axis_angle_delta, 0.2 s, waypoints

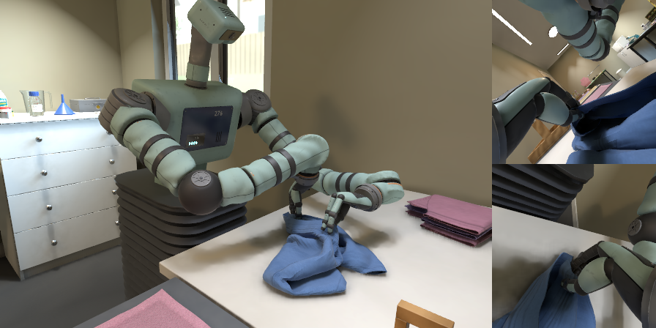R 419 68 25, 19 -17 -97, -72 65 -26, 11, tips 13 26 104, 18 49 106, 3 50 105. L 558 -22 72, -13 -69 -71, 12 70 -70, 0, tips 13 -35 104, 18 -41 105, 3 -37 105. Base. Camera 863 -608 366, -66 71 -23, 73 68 1

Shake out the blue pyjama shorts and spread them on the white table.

right position: 0.1 0.0 0.0; gripper: 0.2; thumb: 0.0 0.4 0.0; index: 0.0 -0.6 0.0; middle: 0.0 -0.5 0.0
left position: 0.0 0.0 -0.1; rotation: 0.23 -0.42 0.88 0.4; thumb: 0.4 -2.8 -1.5; index: -0.3 1.9 -1.0; middle: 0.2 0.9 -0.6
base: 0.0 0.0 0.0
